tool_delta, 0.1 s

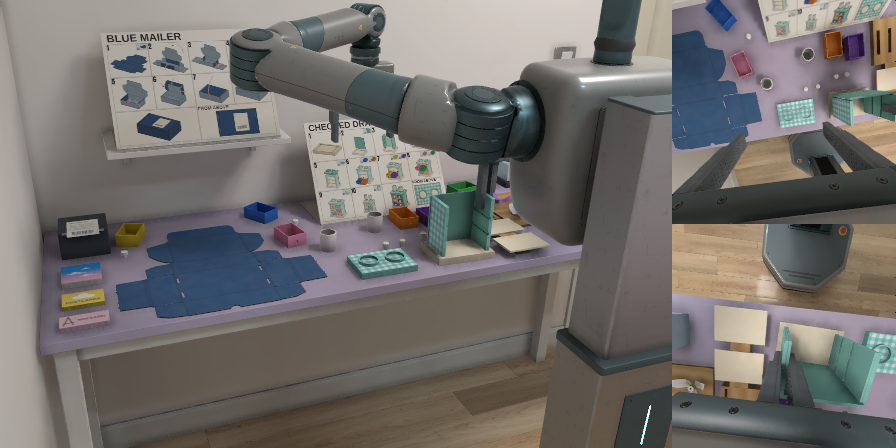R 392 625 1603, 0 100 0, -95 0 -32, 9. L 69 424 1527, 0 100 0, 95 0 33, 128. Base. Camera 762, 1 39 92, 100 -1 0

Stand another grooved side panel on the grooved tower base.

R500500513500500500491 L500500500500500500500 B500500500
